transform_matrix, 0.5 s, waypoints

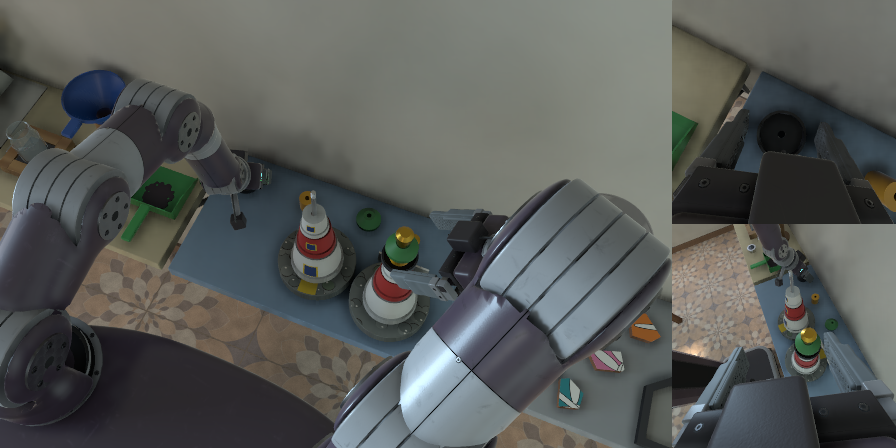R 387 -163 364, 13 72 -69, 98 -18 0, 92. L 568 236 22, 49 16 -85, 31 -95 0, 80. Base. Camera 34 -185 1098, 42 17 -89, 39 -92 0
right matrix: 0.130 0.983 0.131 0.387 0.674 -0.185 0.715 -0.163 0.727 -0.005 -0.687 0.364; gripper: 0.092
left matrix: 0.814 0.308 0.493 0.568 0.261 -0.951 0.164 0.236 0.519 -0.005 -0.855 0.022; gripper: 0.080
base: 0.000 0.000 0.000

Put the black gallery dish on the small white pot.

right matrix: 0.130 0.983 0.131 0.388 0.674 -0.184 0.715 -0.163 0.727 -0.005 -0.687 0.364
left matrix: 0.813 0.308 0.494 0.569 0.261 -0.951 0.164 0.236 0.521 -0.004 -0.854 0.018; gripper: 0.044
